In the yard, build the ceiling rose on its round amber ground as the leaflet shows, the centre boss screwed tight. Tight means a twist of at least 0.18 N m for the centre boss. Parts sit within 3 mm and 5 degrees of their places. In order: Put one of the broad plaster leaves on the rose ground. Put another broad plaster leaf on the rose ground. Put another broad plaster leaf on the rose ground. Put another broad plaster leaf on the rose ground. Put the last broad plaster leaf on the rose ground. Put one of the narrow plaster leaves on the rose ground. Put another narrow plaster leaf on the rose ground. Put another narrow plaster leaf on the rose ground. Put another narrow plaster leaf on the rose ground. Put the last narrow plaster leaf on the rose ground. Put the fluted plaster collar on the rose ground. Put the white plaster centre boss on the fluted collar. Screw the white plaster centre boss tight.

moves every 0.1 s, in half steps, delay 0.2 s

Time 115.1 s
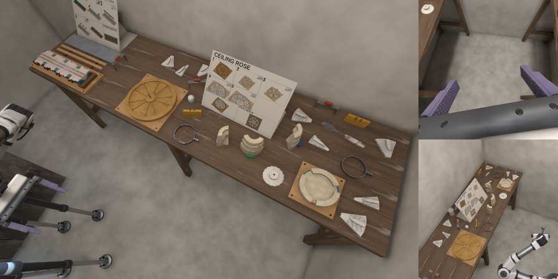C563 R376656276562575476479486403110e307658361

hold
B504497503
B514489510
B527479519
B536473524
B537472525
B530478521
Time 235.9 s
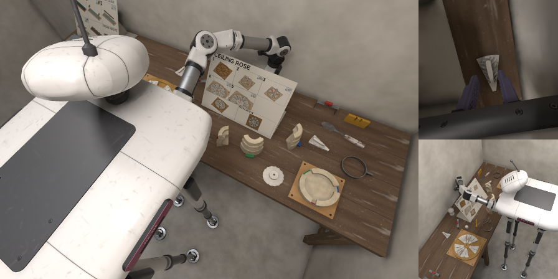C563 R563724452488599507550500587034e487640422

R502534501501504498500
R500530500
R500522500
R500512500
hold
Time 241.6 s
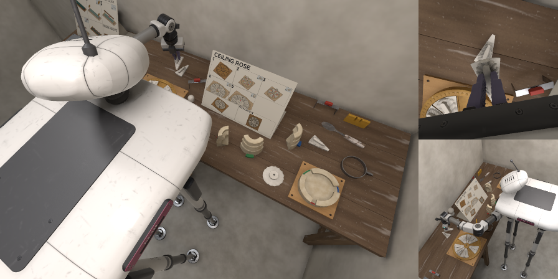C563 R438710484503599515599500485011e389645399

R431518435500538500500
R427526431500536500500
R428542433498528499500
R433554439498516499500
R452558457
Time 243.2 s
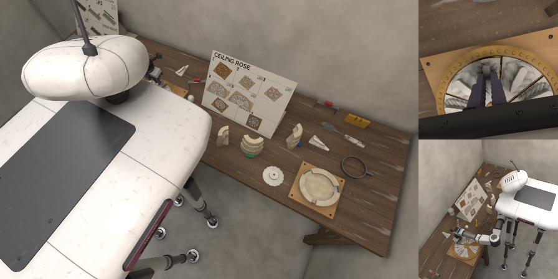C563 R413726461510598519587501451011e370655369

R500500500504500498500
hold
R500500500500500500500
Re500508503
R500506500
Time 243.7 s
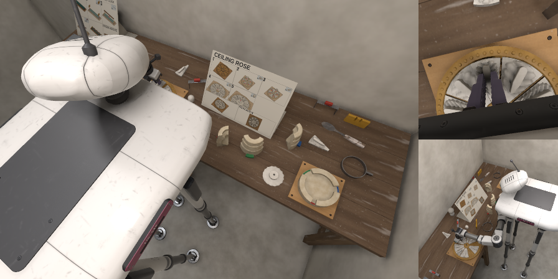C563 R413726461512597523587501451011e369657366

R500512500
R500514500
R500514500
R500514500
R500514500
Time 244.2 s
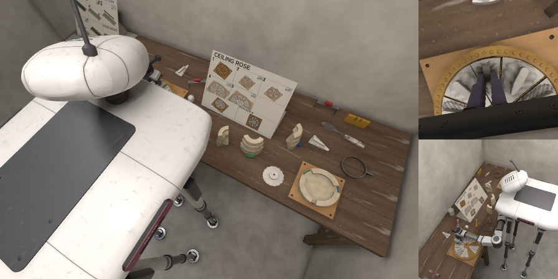C563 R413729461512597523587501451011e369659366

R498514499
R498514499
R498510499
hold
hold
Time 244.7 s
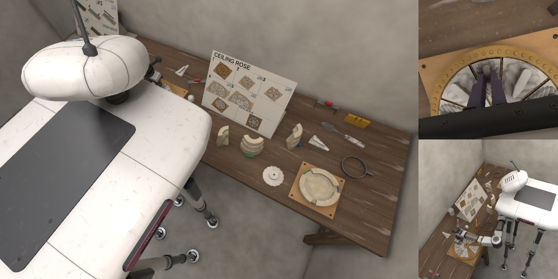C563 R413731461512597523587501451011e369660367

R498502499
R498496499500500500500
R498492499505500497500
R497488498511500493500
R498488496515500491500
R498492496513500493500
R498494499508500496500
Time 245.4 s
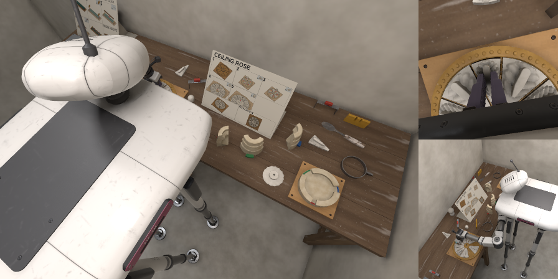C563 R413729461515595528587500451011e368662362

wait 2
R500500500
hold
R502502501
hold
R503504502
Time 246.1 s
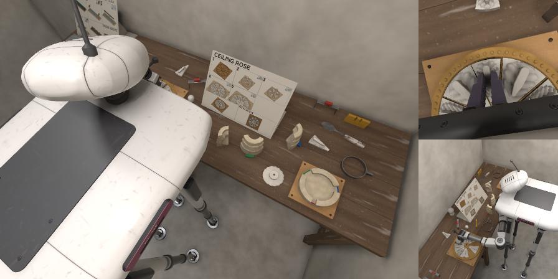C563 R413728460517593533587501451011e367663359

R502506501
R502508501
R500508500501500498500
R500512500
R498514499
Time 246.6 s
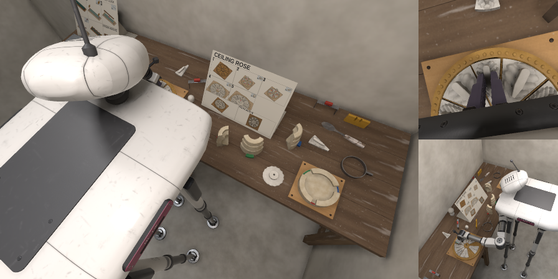C563 R413729461517593532587501451011e367663360

R498514499
R500512500
R500510500
hold
hold
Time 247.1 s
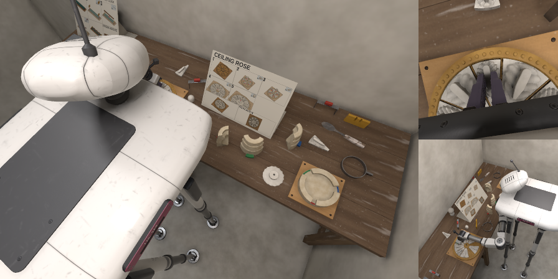C563 R413731461518593533587501451011e367664360

Re500496503
Re502476507
Re504460508
Re505456509
R498504499
R498498499
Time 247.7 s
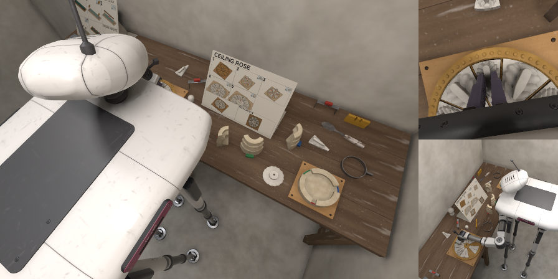C563 R413731461518592534587500451011e368657360

R498494499504500498500
R498490499508500496500
R498488499512500494500
R498490499512500494500
R498494499509500495500
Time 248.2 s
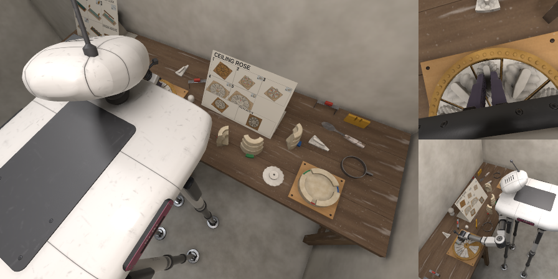C563 R413729461520591537587501451011e367657357

hold
hold
hold
R502502501
R502504504
R502506504
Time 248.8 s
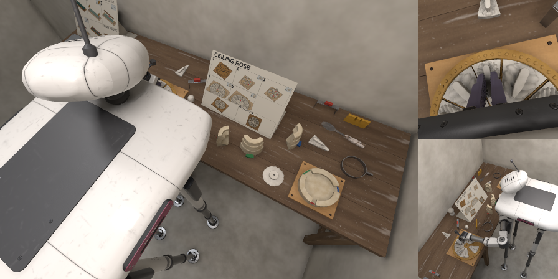C563 R413728460522588541587501451011e366659354

R502506501
R500506500
R500508500
R500512500
R498514499
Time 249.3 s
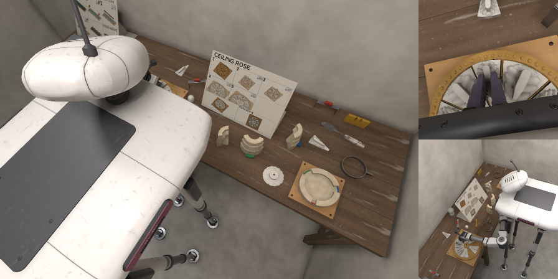C563 R413729461522588541587501451011e367659355

R498516499
R500516500
R500512500
hold
hold
